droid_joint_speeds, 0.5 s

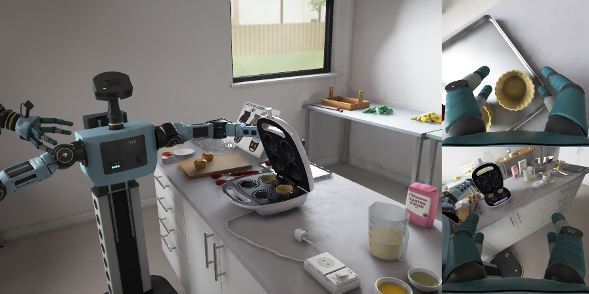R joints 23 73 43 119 -47 90 -84, 318 -268 406, 45 79 -41, 79 -57 -22, 112, tips 19 -66 131, 19 66 131, -19 66 131, -19 -66 131. L joints -37 84 40 63 -104 59 -74, 413 773 54, 38 37 -85, 70 -71 0, 81, tips 19 49 131, 19 -48 131, -19 -49 131, -19 49 131. Torso joints 676. Base. Camera 1547 -449 700, -79 53 -30, 56 82 -5

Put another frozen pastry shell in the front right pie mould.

[0.00, 0.00, 0.00, 0.00, 0.00, 0.00, 0.00, 0.00, 0.000, 0.000, 0.000, 0.000, 0.000, 0.000, 0.000, 0.000, 0.000, 0.000, 0.000, 0.000, 0.00, 0.00, 0.00, 0.02, -0.01, 0.00, 0.02, 0.27, 0.000, 0.000, 0.000, 0.000, 0.000, 0.000, 0.000, 0.000, 0.000, 0.000, 0.000, 0.000, 0.000, 0.000, 0.000, 0.000]
